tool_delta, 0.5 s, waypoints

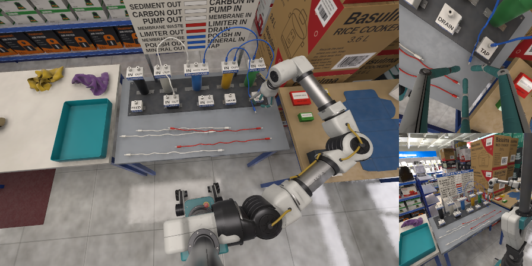R 335 820 501, 4 99 14, 99 -6 15, 32, tips 0 -22 200, 20 11 199, -20 11 200. Base. Camera 1738, 0 93 36, 100 0 0

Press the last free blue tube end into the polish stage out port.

R490534590507471493499t500500500i500500499m500500500 B500500500
